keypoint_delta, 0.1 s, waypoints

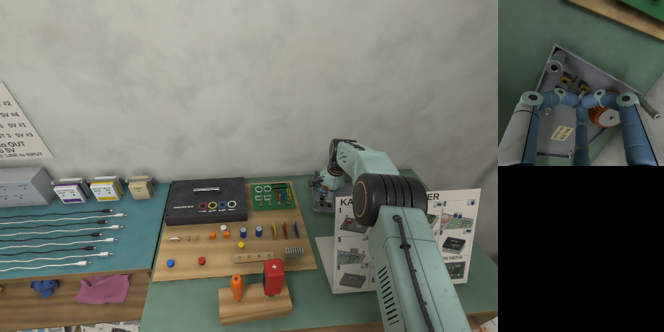R 310 722 656, 3 99 14, 17 -14 98, 4, tips 0 -13 133, 7 5 132, -7 5 132. Base. Camera 762, 0 66 75, 100 0 0

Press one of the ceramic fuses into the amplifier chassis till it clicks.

R501503500501500509501500500t500503498i498498498m502497498 B500500500
